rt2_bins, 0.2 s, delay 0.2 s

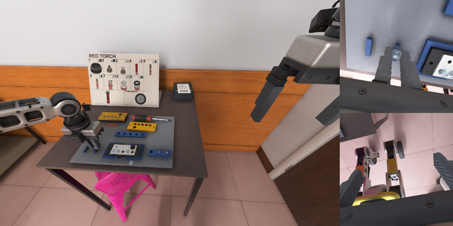R 301 -205 314, 0 0 -100, 0 -100 0, 110. L 388 326 39, 0 0 -100, 1 -100 0, 14. Base. Camera 124 5 461, 75 5 -66, 6 -100 0

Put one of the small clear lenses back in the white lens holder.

0 128 128 128 128 128 128 0 128 128 138 128 128 128 235 128 128 128
